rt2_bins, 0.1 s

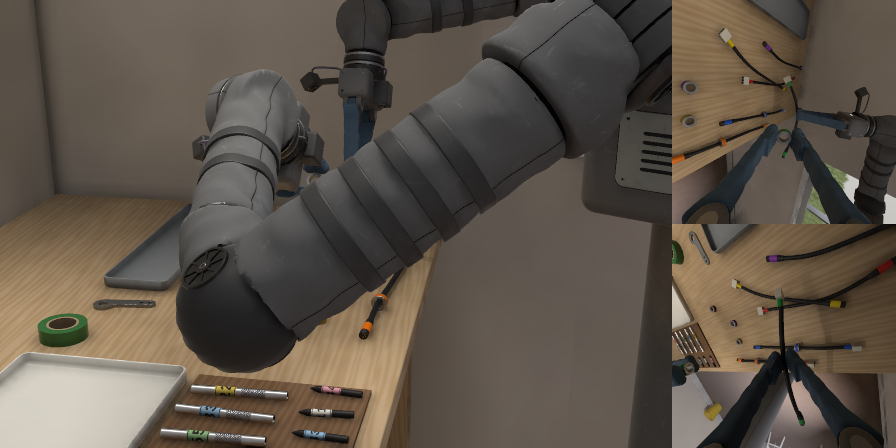R 573 -155 913, -16 38 -91, 26 -87 -41, 6. L 521 15 962, 29 -80 -53, 18 -50 85, 20. Camera -199 946 1295, 56 -76 -32, -81 -59 -1

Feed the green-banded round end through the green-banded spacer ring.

0 128 128 128 120 142 91 255 124 127 135 116 123 128 254
